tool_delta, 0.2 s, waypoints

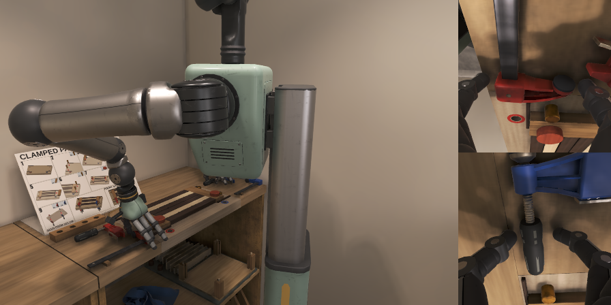R -82 532 1549, 0 100 1, 82 0 -58, 40, tips 0 -29 145, 23 102 129, 0 28 146, -23 103 129. L -291 532 977, 13 98 17, -79 0 61, 99, tips 0 59 145, 23 -102 129, 0 -58 146, -23 -102 129. Base. Camera 1413, 0 24 97, 100 -1 0

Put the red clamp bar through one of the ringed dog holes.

R500501500500499498478t500513500i500501499m500488500r500500500 L498500502500499500477t500488500i500500500m500512500r500500500 B500500500
